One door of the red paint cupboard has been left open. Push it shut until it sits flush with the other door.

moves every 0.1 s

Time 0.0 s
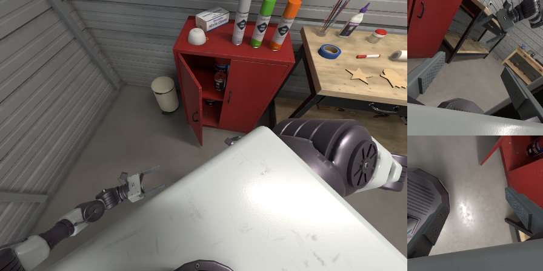C563 R533662314475590536523470592104e617591273 L451662282590507543543463417104e382599212

R500500499500500500460 L500499499
R496499505501501501460
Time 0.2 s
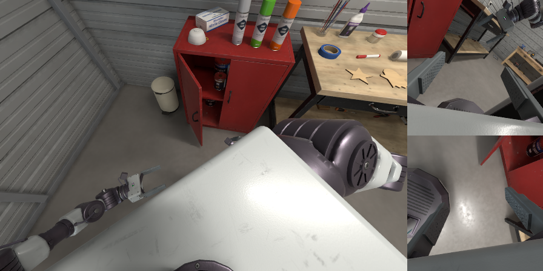C563 R532662314475590536523470592101e617591273 L451662282590507543543463417104e382599212

R489497515503502502460
R480495528506504504460
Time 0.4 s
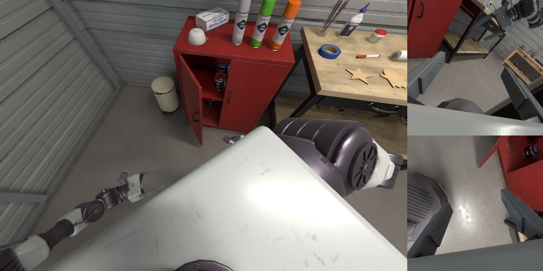C563 R530661318474589539525467591084e615593275 L451662282590507543543463417104e382599212

R473493538508506505460 L500500500
R469492542508506505460
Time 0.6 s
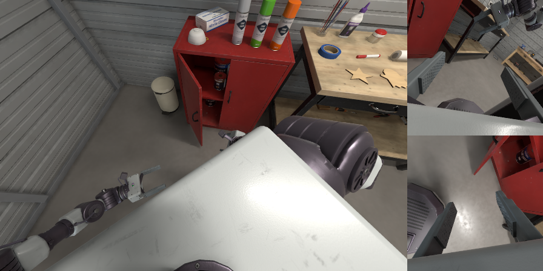C563 R523660326473585545531463588067e611599276 L451662282590507543543463417104e382599212

R468491545508506505460
R469491545507507505460
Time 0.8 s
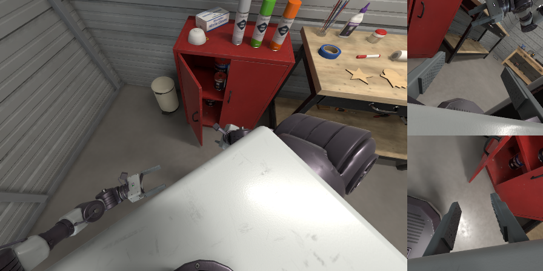C563 R517658336472582551536460584049e605606280 L451662282590507543543463417104e382599212

R469490543506507505460
R469489543505506505460e468520530
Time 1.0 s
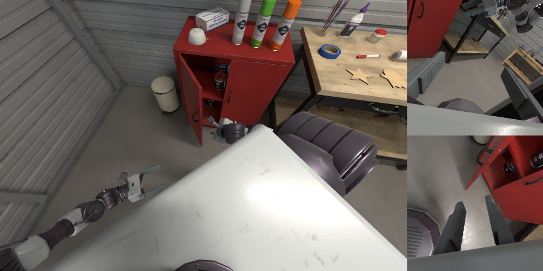C563 R510656345472579555541458581031e598612285 L451662282590507543543463417104e382599212

R470489543505506505465e466517531
R471489544504506505500e463517528
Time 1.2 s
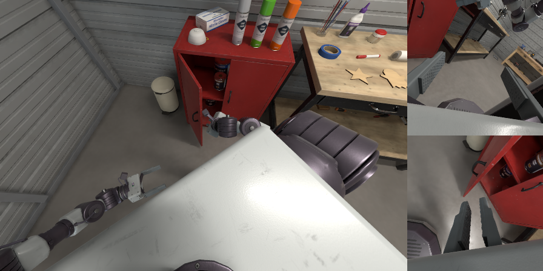C563 R504654354472576559546457578013e591615291 L451662282590507543543463417104e383599211

R470488543503507505500e459517525
R470487542502507504500e457516524
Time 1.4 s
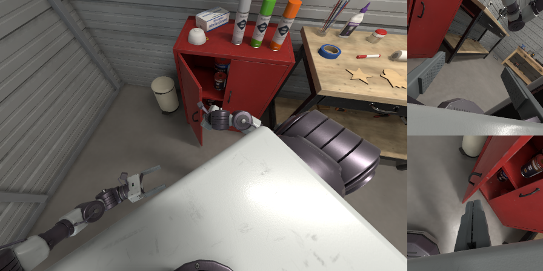C563 R498652363473574562552457574000e583619296 L451662282590507543543463417104e382599211

R471487541502506504500e457512523
R472486542501506505500e458508523
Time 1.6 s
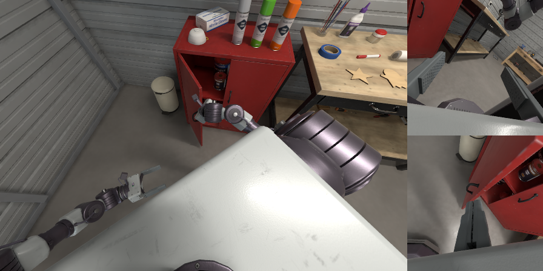C563 R492650372474573564556458571000e574622301 L452662282590507543543463417104e383599211

R473485542500507505500e459503525
R475484543500508506500e462498527
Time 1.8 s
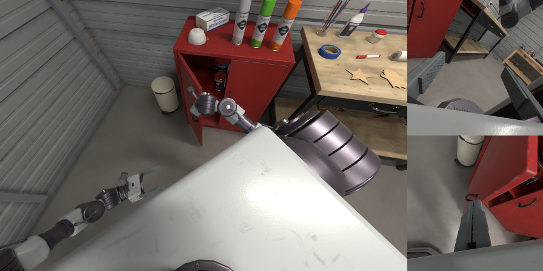C563 R486647381474572565561460569000e565623306 L451662282590507543543463417104e383599211

R478484545500509506500e466494529
R484486543499510506500
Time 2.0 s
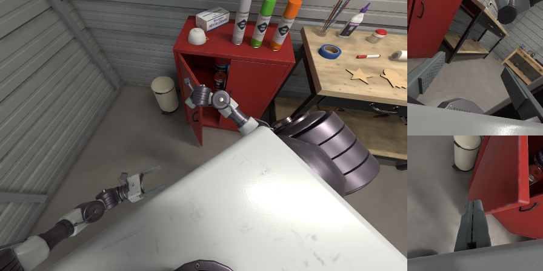C563 R481644391476571566567463564000e557622311 L452662282590507543543463417104e383599211

R490487539499510506500
R496491531500508506500
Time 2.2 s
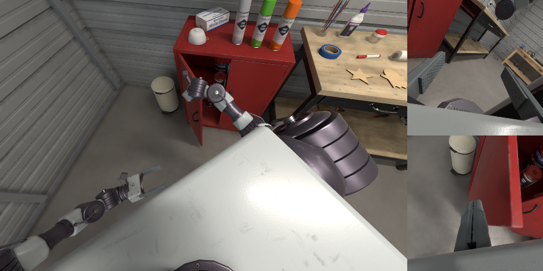C563 R479642398477571567573467560000e552620316 L452662282590507543543463417104e383599211

R500494523500506505500
R502497514500504503500
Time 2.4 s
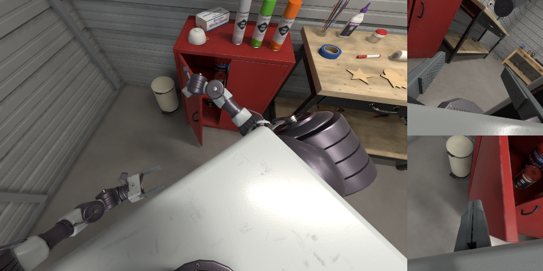C563 R479641403478570567576469557000e550618319 L452662282590507543543463417104e383599211

hold
hold
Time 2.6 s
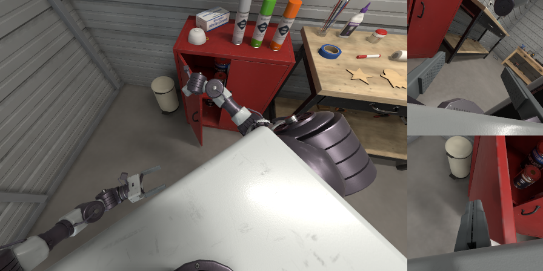C563 R479641403478570568577470557000e550617320 L452662282590507543543463417104e383599211

R501498499
hold
hold
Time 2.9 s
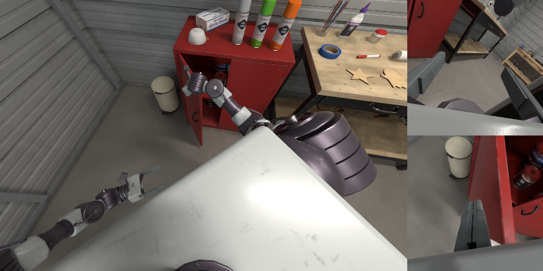C563 R479641403478570568577470557000e550617320 L452662282590507543543463417104e383599211

R504502500
R510506502
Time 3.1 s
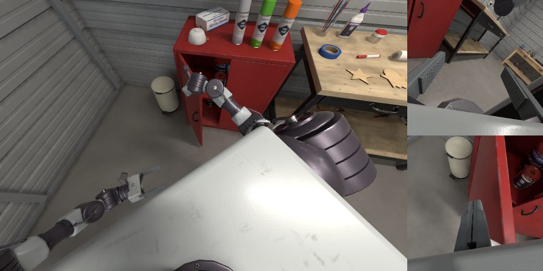C563 R479641404478570568577470557000e551617320 L452662282590507543543463417104e383599211

R518508505500502501500
R523506507500504502500e511501496
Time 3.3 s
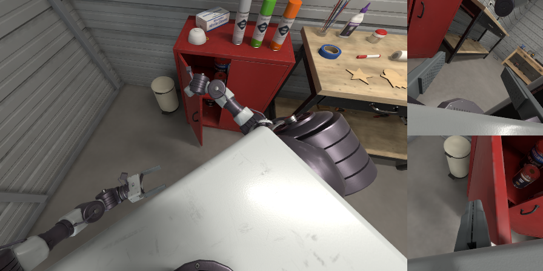C563 R483643405478570568577470556000e553617320 L452662282590507543543463417104e383599211

R531503513500506502500e513500496
R538502519501508502500e516497499
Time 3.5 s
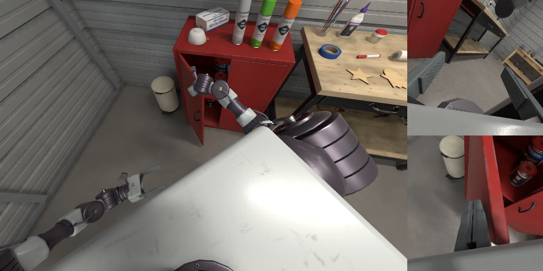C563 R488644407480570569580471553000e556617318 L452662282590507543543463417104e383599211

R544501526502508502500e518493502
R547501531502507502500e517492505
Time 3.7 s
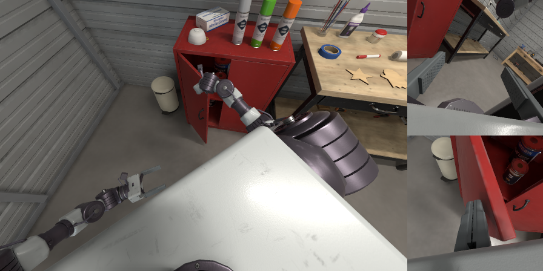C563 R495644411482569570583472549000e560616319 L452662282590507543543463417104e383599211

R545500535501505502500e513489509
R541500537501503502500e508488513
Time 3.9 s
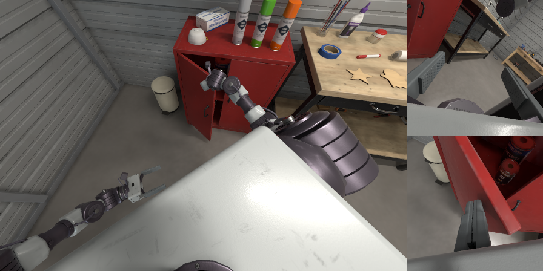C563 R506645420485568572585473544000e562614320 L452662282590507543543463417104e383599211

R536499539501503502500e503486516
R531500538500503503500
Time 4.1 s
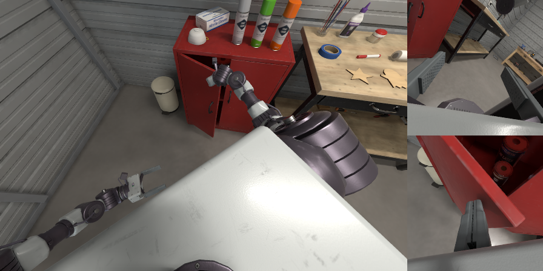C563 R514645428485567572587474542000e563612323 L452662282590507543543463417104e382599211

R526500537500503504500
R522499535501503504500
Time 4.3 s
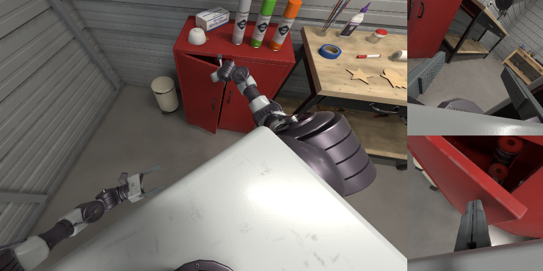C563 R520645436485567572588477541000e563608327 L452662282590507543543463417104e383599211

R517499532502503504500e494480521
R514498530502504503500e492481520
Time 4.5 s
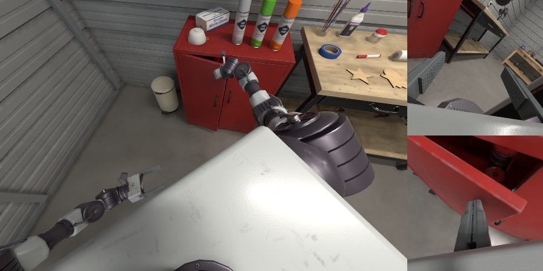C563 R523646443484566573590479538000e562604331 L452662282590507543543463417104e383599211

R511498527503505502500
R508499524503504502500
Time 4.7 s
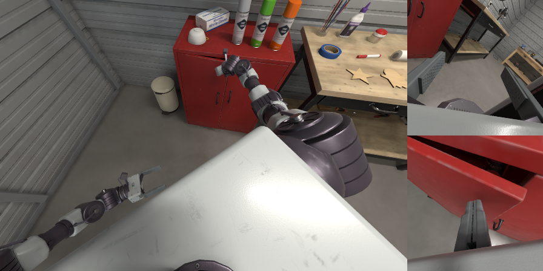C563 R526645449486565575591480535000e560601334 L452662282590507543543463417104e382599211

R506499520503504501500e487484515
R505498517503504500500e488484514
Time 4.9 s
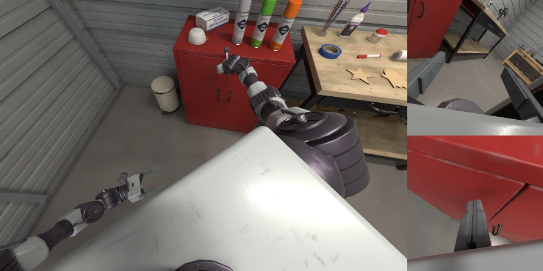C563 R528646454487563576593480532000e558598337 L452662282590507543543463417104e382599211

R503497511e490490509
R501498503e493496504
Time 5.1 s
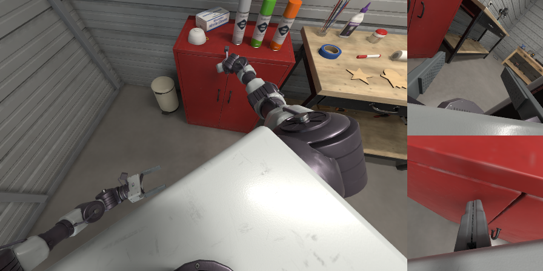C563 R529646457489562578593480530000e556596339 L452662282590507543543463417104e383599211

hold
hold
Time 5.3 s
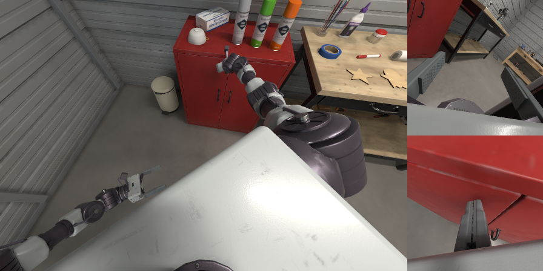C563 R529646457489562578593480530000e556596339 L452662282590507543543463417104e383599211

hold
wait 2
R499497498
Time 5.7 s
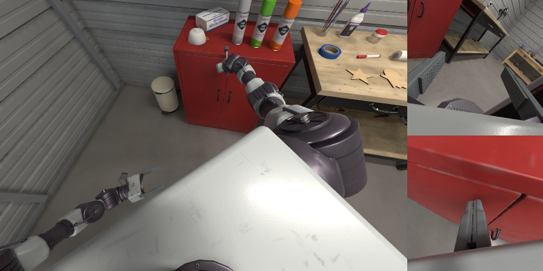C563 R528646457489562578593479530000e556596339 L452662282590507543543463417104e383599211

hold
hold
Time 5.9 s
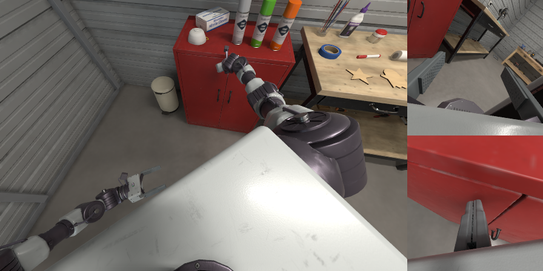C563 R528645457489562578593479530000e556596339 L452662282590507543543463417104e383599211

R500498496500500500540
R497496484500500500540
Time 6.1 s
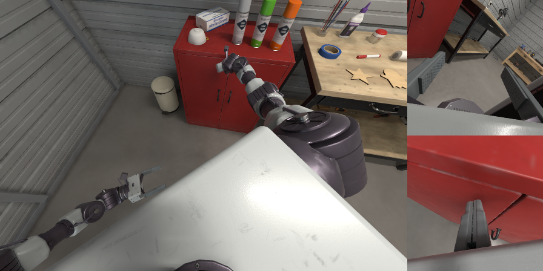C563 R528645456489562578593479530000e556596339 L452662282590507543543463417104e383599211

R495494469500500500540
R493493456500500500540
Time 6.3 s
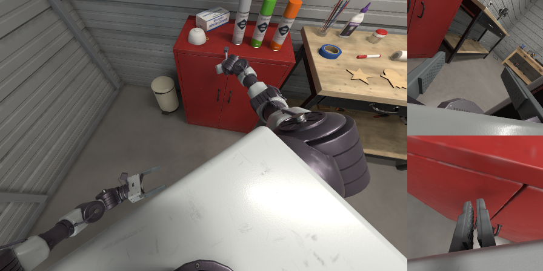C563 R527644451489562578593479530012e561600334 L452662282590507543543463417104e383599211

R491492450501500500540
R490491447501500500540e524520470
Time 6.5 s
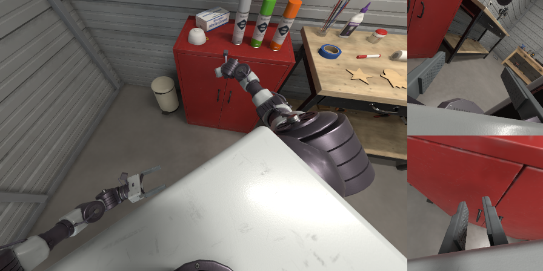C563 R525643441489562578593479530030e568604329 L452662282590507543543463417104e382599211

R490492448500500500540e520518472
R492494458499500500540e513512479
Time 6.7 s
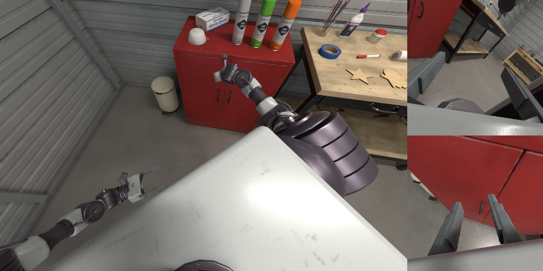C563 R523641430489561578593479530048e572608322 L451662282590507543543463417104e382599211

R494496469500500500540e509508485
R496497483500500500540
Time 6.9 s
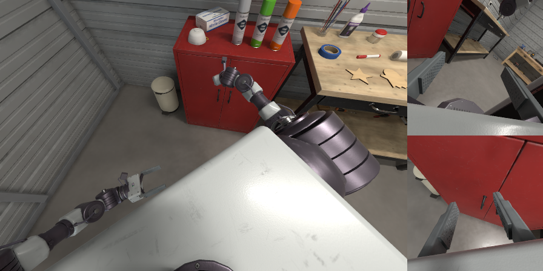C563 R522640424489562578593479530066e575610319 L451662282590507543543463417104e383599211

R499499493500500500538
hold
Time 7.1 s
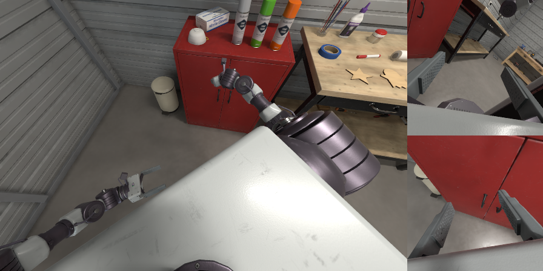C563 R522640422489562578593479530084e575610318 L451662282590507543543463417104e383599211

hold
hold
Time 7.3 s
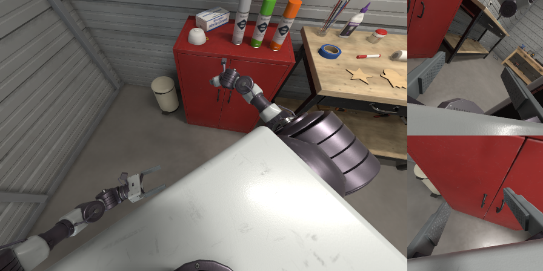C563 R522640422489562578593479530102e576610318 L452662282590507543543463417104e383599211

R500498499
hold
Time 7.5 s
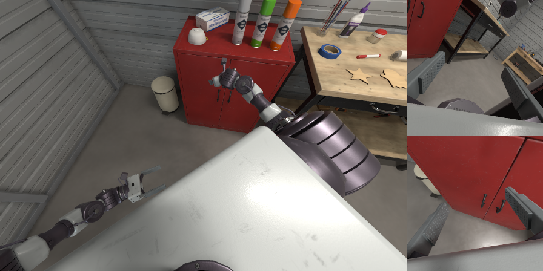C563 R522640422489562578593479530104e576610318 L451662282590507543543463417104e383599211

R500498500
hold
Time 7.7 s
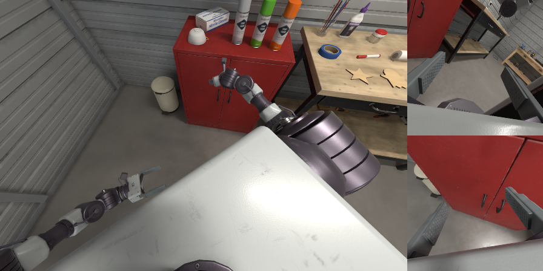C563 R522640422489562578593479530104e575610318 L451662282590507543543463417104e383599211

hold
hold
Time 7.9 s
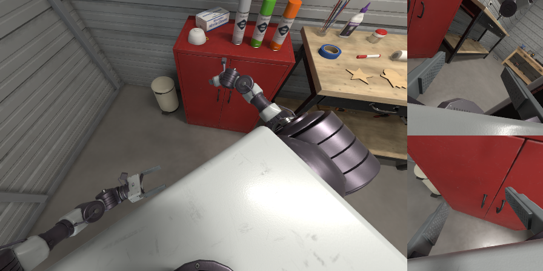C563 R522640423489562578593479530104e575610318 L451662282590507543543463417104e383599211

hold
hold
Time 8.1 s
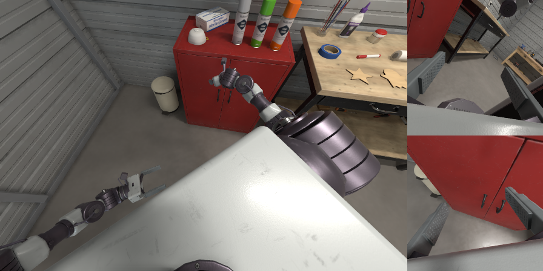C563 R522640423489562578593479530104e575610318 L451662282590507543543463417104e383599211

hold
hold
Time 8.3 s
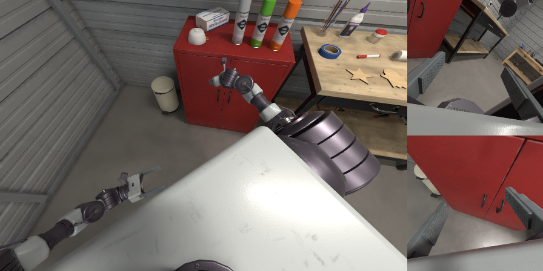C563 R522640423489562578593479530104e575610318 L451662282590507543543463417104e383599211

hold
hold
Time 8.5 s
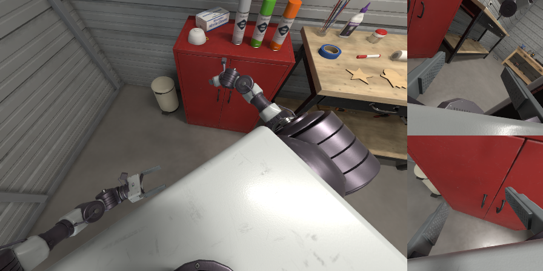C563 R522640422489562578593479530104e575610318 L451662282590507543543463417104e383599211

done
